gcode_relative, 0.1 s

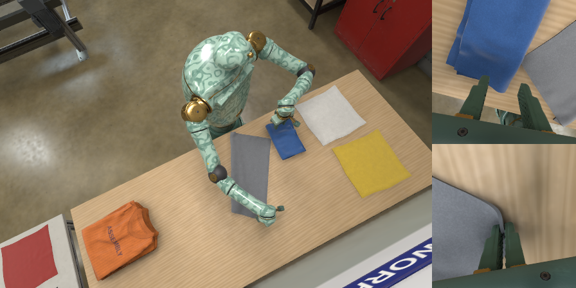R 586 -388 815, -5 2 -100, 94 -33 -5, 6. L 390 47 951, 0 0 -100, -36 -93 0, 40. Base. Camera 561 -548 2189, -29 23 -93, 78 62 -9

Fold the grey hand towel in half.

T1 G91 G1 X-2.7 Y-3.2 Z8.5 A-0.2 B0.0 C0.2 S6.9
